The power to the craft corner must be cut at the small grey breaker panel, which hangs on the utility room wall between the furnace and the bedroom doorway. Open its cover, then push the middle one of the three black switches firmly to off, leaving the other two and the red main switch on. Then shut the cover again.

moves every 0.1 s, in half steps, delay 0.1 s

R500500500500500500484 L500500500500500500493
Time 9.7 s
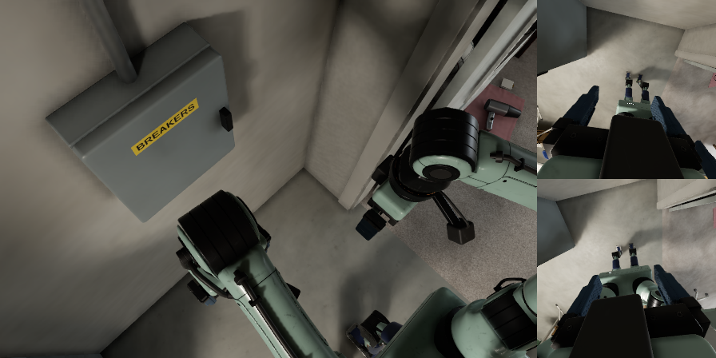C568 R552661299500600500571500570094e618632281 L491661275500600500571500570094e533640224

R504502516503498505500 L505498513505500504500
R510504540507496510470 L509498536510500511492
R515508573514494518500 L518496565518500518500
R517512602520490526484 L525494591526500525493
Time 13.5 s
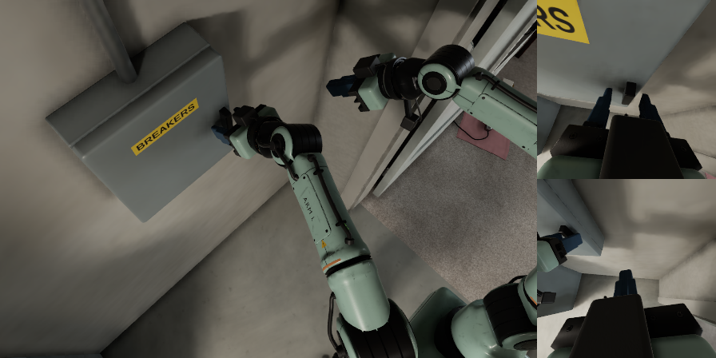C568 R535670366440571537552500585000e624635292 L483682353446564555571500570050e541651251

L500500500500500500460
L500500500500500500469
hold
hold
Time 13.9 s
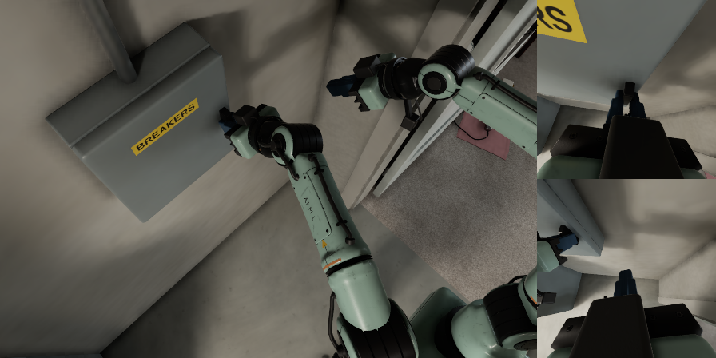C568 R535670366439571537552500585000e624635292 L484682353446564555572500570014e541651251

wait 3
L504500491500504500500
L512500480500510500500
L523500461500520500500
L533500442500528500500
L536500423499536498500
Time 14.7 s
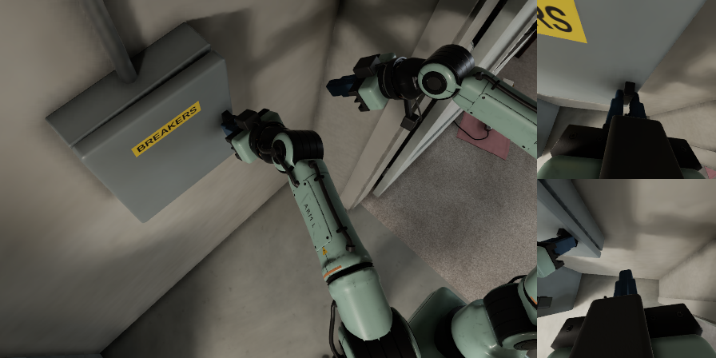C568 R535670366439571537552500585000e624635292 L486682350449564558575500566015e541647246

L538500408499542498500
L535500398499544498500
L530500392497546499500
L522500390497546499500
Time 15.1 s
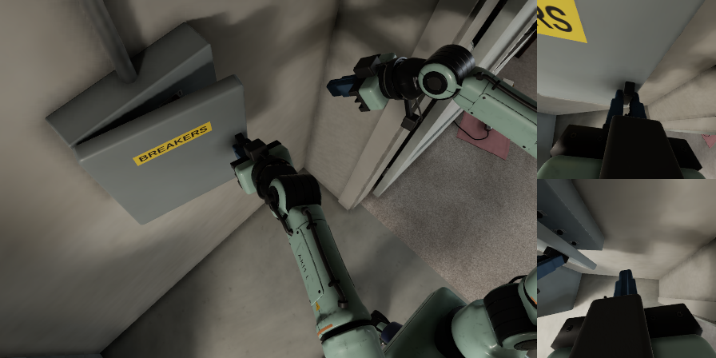C568 R535670366439571537552500585000e624635292 L492682337464564568589500546015e537638225

L514500389497546499500
L506502389497546499500
R496502497 L498502391497546499500
R479504486501504502500 L490502390497546499500
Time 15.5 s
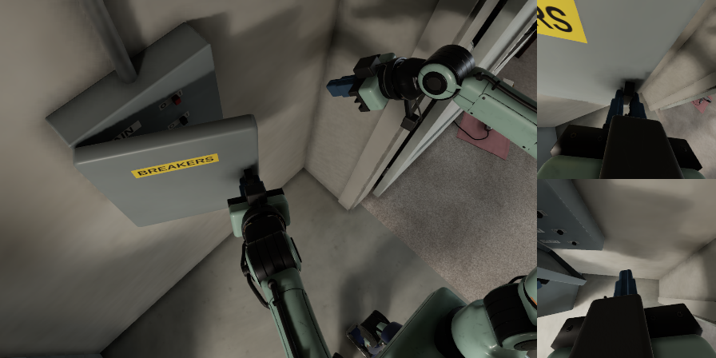C568 R535670366439571537552500585000e624635292 L496682318485564575598500520015e533636205

R458508470504506503500 L482502392497546499500
R430514453505510504500e470494477 L474500394498546501500
R411518442505512506500e454492468 L468500395498546501500
R399520440506516508500 L460500397498546501500
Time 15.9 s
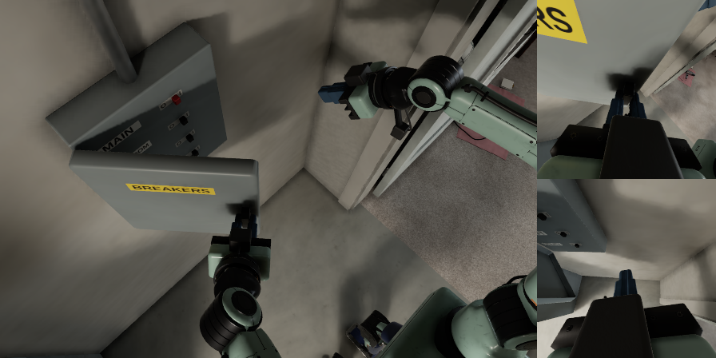C568 R529672362440569540555500584000e622634291 L494682299507564577600500491015e535635195

R394520443507516510500 L454500402500546500500
R392524448507516510500 L449500410500544500500
R388524454507514510500 L449500418498542501500
R384526463506514508500 L450500429498536501500
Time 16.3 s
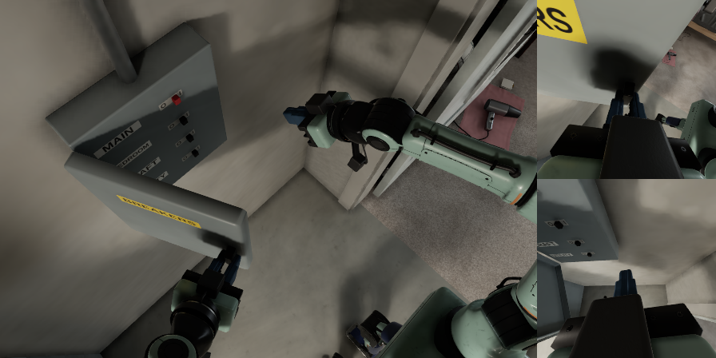C568 R512675352440565548562499578000e610634283 L487682282528564572593500464015e531637196

R384526472506514508500 L454500441498532501500
R397526484506514508500 L461500455500524500500
R415522492505512506500 L470500468500518500500
R440516497505508504500 L482500482
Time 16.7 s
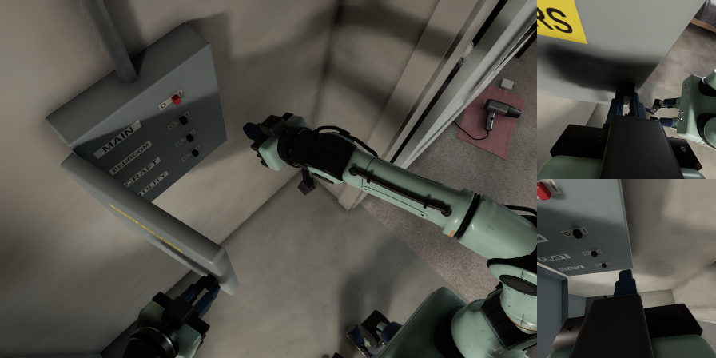C568 R492680346442560555569500573000e591639276 L479682271542564564584500446015e522642200

R462510501502504504500 L491500491500504500500
R482504500
R494500501501500502500
R498500501
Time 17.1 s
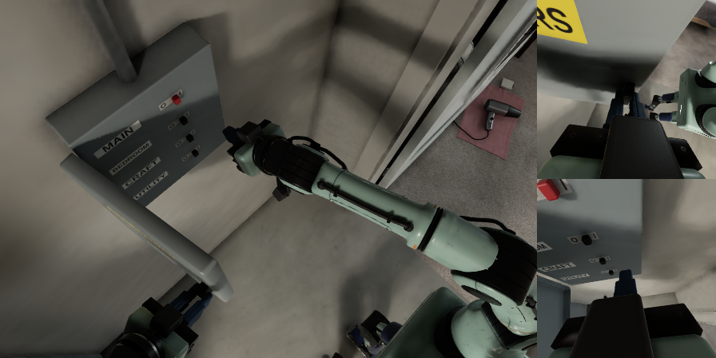C568 R484682346443558558571500570000e582644274 L477682269545564562581500442014e519644202

hold
hold
R481510498
R461520498
R441534504
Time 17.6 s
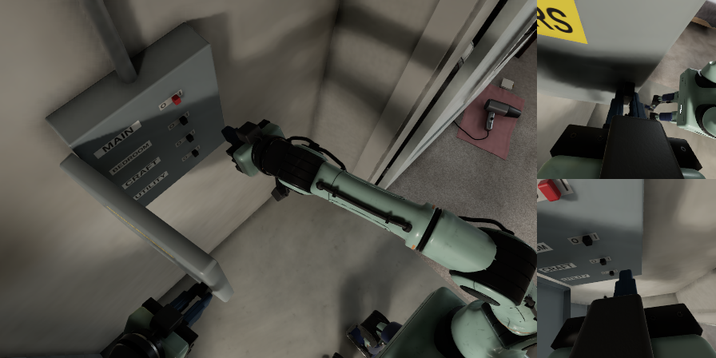C568 R483682346443557558571500570000e582644274 L477682269545564562581500442014e519644202

R435540513
R443538521
R457532522
R472522515
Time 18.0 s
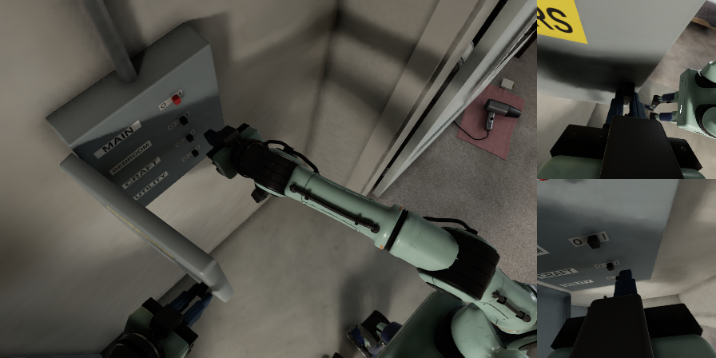C568 R473688348443558558571500570000e572653277 L477682269545564562581500442014e519644202

R480512506
R482506496
R482502487
R480502483
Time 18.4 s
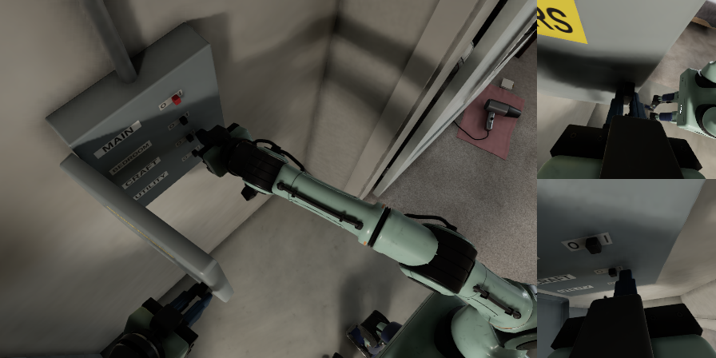C568 R469691349443557558571500570000e568657279 L477682269545564562581500442014e519644202

R481500481
R481500481
R483500484
hold
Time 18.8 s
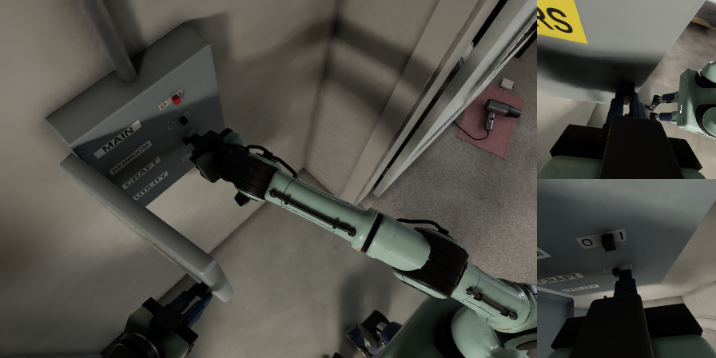C568 R466691346443557558571500570000e566660278 L477682269545564562581500442014e519644202

hold
hold
hold
R511486487
R536472482 L500500500
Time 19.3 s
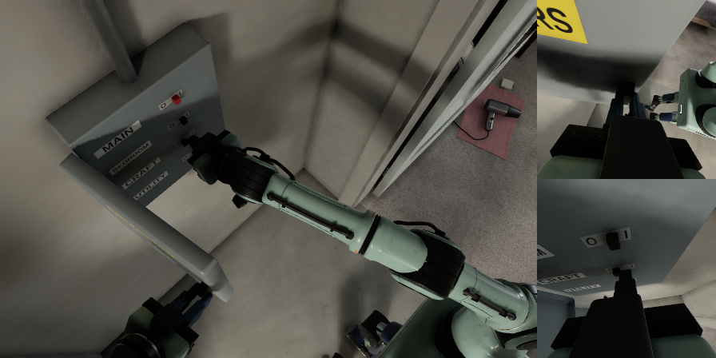C568 R465691346443558559572500570000e565660278 L477682269544564563581500442014e519644202

R570454482500496500500 L504500503500498500500
R600450493498496496500 L509502509500494500500
R618454511495492496500 L521502523500486500500
R623458520494490492520 L534502539500478500500
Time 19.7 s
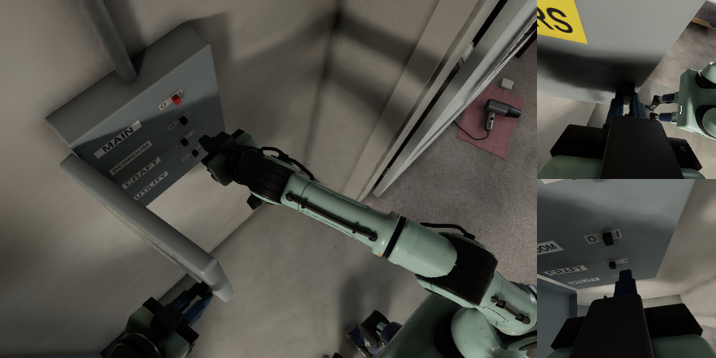C568 R474685343442558558571500571000e575650274 L477682269544564563582500443014e520643201

R622464531494488492500 L546502559500468500500
R619466538494486492528 L553502576500460500500
R618472545494486492500 L554502587498456501500
R618474549493486490510 L549502594498454501500
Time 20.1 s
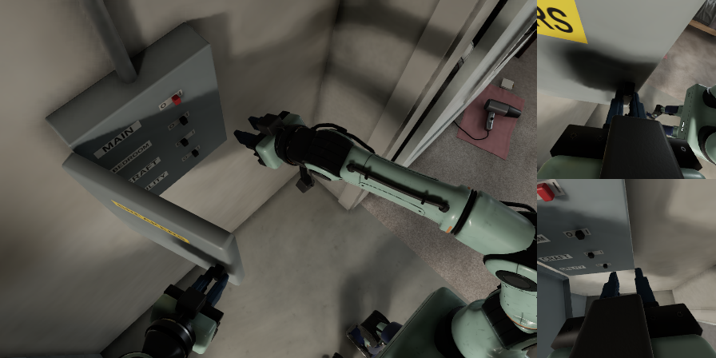C568 R495678348441562552566499576030e595638279 L484682278532564570591500458015e528638197

R617476552493486490500 L542502598498454501500
R614476556494486492510 L536502601498454501500
R614480558494486492500 L528502602498454501500
R611482557494486492510 L521504606500454500500
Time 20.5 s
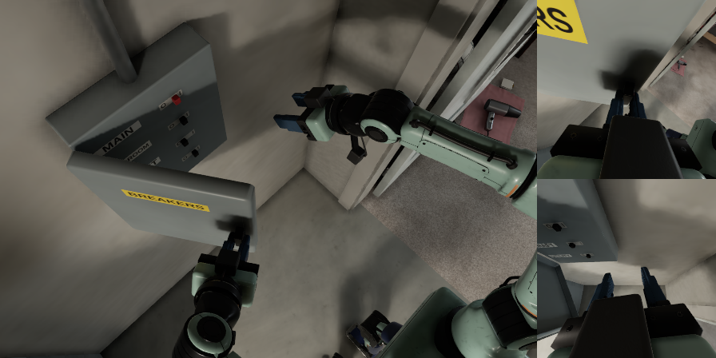C568 R516674356440566544559499581050e613635288 L493682295511564576599500485015e535635194

R594484551495488494500 L513504608500454500500
R572488539495492496500 L505504610500454500500
R541494524498494496500 L497504612500454500500
L490504611500452500500
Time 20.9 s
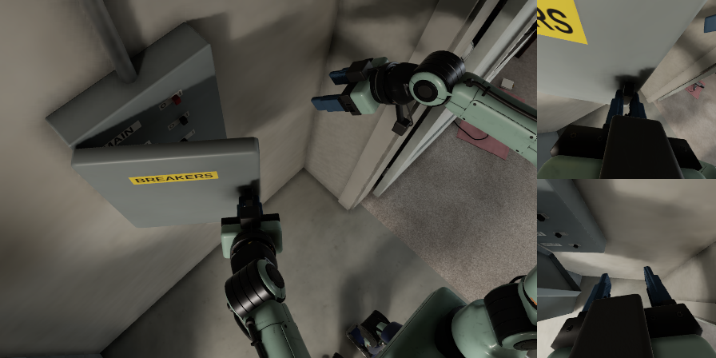C568 R533671365439570538553500585060e623635292 L496682313490565576599500513015e533636201

L483504610500454500500
L475504608500454500500e523516623
L470504599500456500500e530524624
L466504590500460500500e530532619
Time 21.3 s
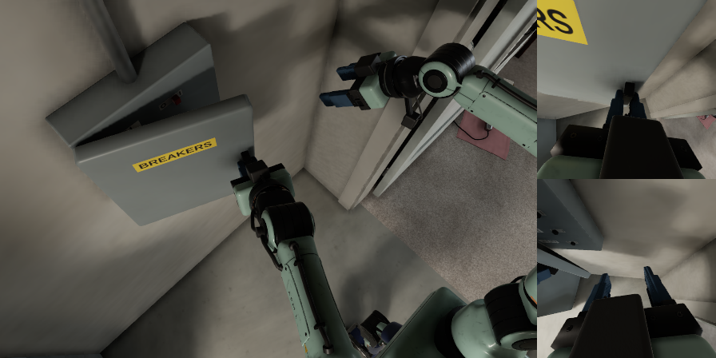C568 R535670367439571537552500586060e624635293 L494682331469565570591500540015e534637219

L465504577500464500500
L467504567500470500500
L471504553500474500500
L475504542500480500500
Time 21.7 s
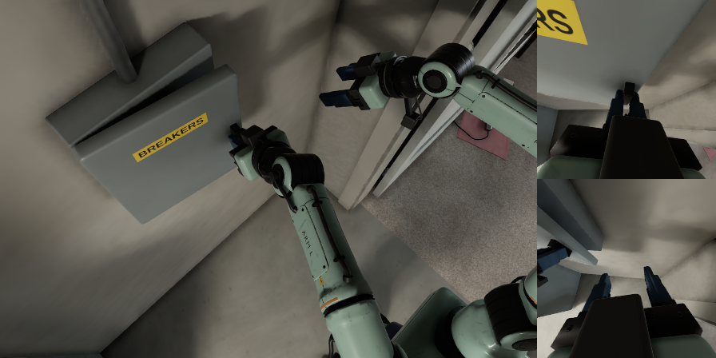C568 R535670367440571537552500586060e624635293 L489682345454565561580500560015e539643238

L482504530501486502500
L484504522501490502500
L488504515501492502500
L489504514
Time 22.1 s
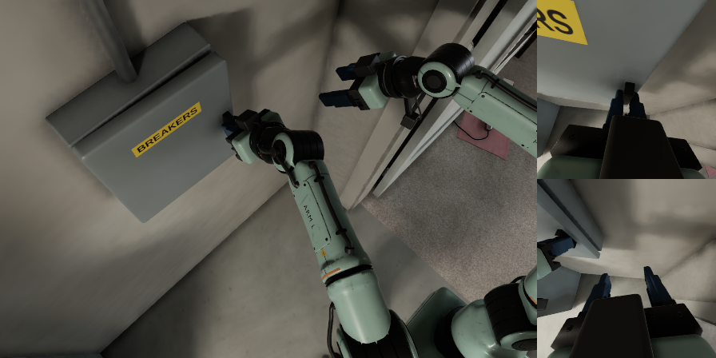C568 R535670367440571537552500586060e624635293 L485682351448565556574500568015e540649248

L492504511500494500500
L493504508
hold
L497504504
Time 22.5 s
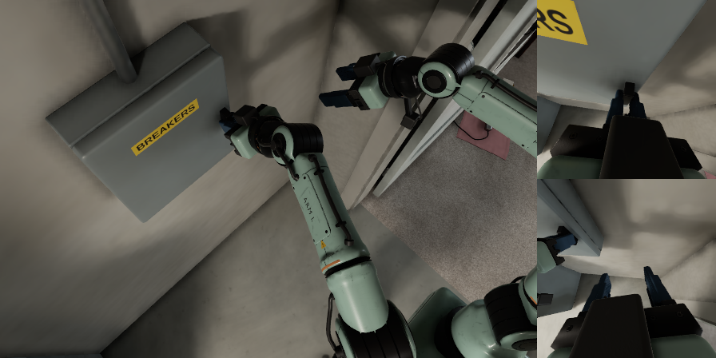C568 R535671367440571537552500586060e624635293 L484682353447565555572500570015e540651251

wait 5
R499500503
hold
hold
hold
L498504501500500500525
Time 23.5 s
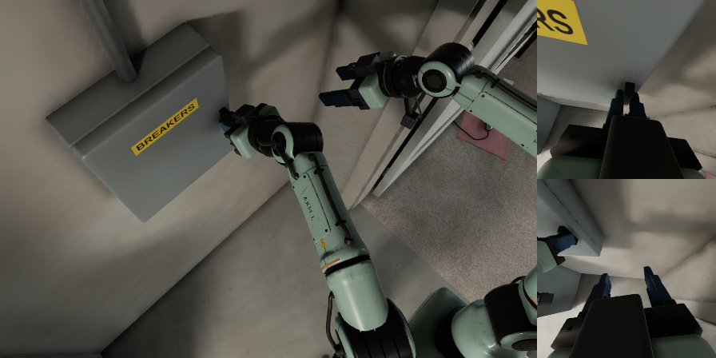C568 R535670367440571537552500586060e624635293 L484682353446565554571500570014e540651251

hold
hold
hold
R500500500 L499498498500498500520
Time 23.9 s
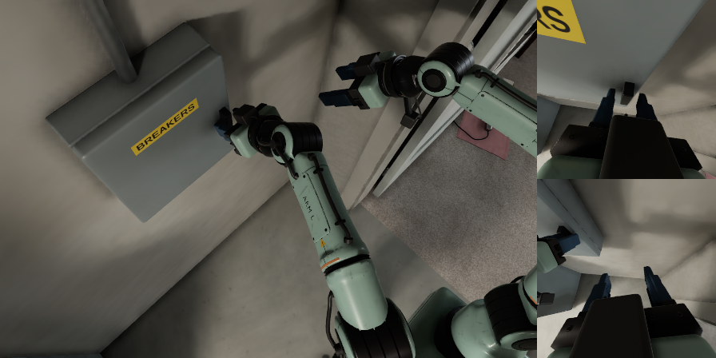C568 R535670367440571537552500586060e624635293 L484682354447565555571500570039e540651251

hold
L504498495
L518484482
L534466466
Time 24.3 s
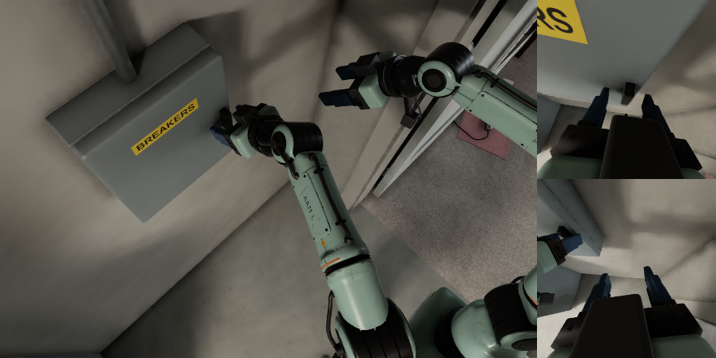C568 R535670367440571537552500586060e624635293 L484682353446565554571500571059e540651251

L556444446
L568432431
L570430430
L560438437
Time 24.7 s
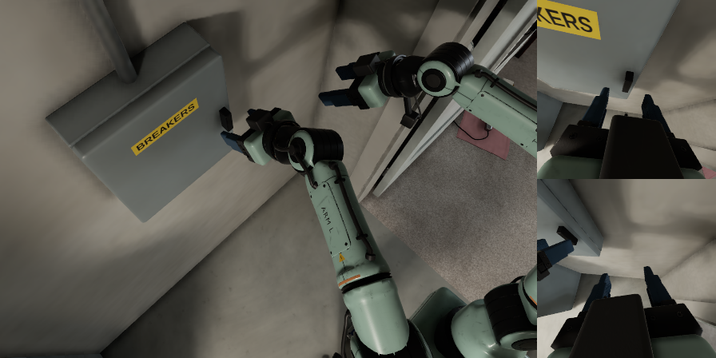C568 R535671367440571537552500586060e624635293 L492674346446564554571500571059e545643242

L537462458
L518482479
hold
hold
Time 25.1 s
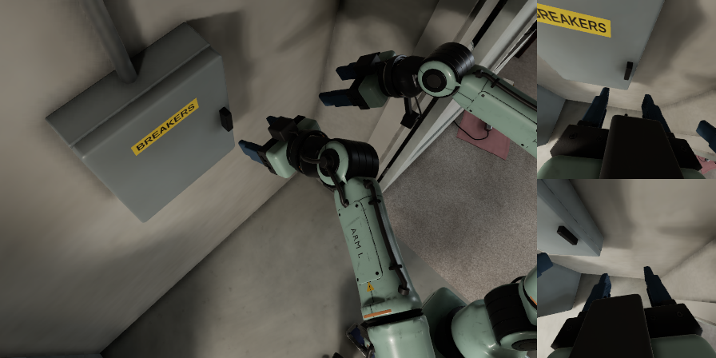C568 R535670367440571537552500586060e624635293 L499666337446564554571500571059e547638233

hold
hold
hold
hold
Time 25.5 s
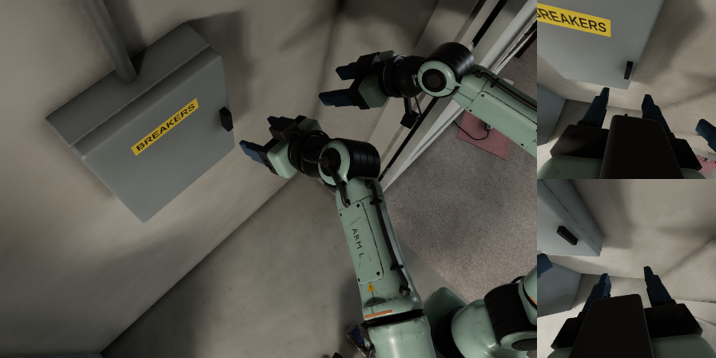C568 R535670367440571537552500586060e624635293 L500666337446564554571500571059e548638233

hold
hold
hold
hold
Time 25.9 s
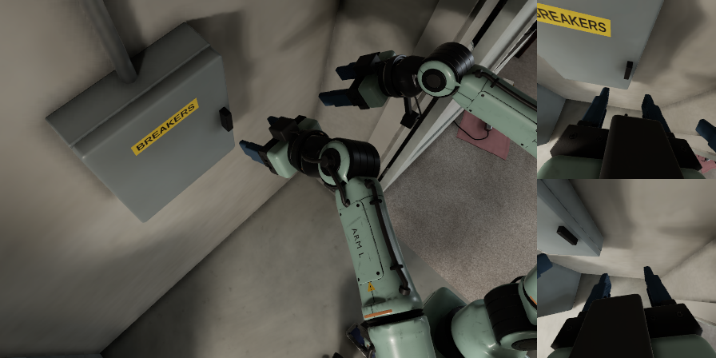C568 R535670367440571537552500586060e624635293 L500666337446565554571500571059e548638233

done
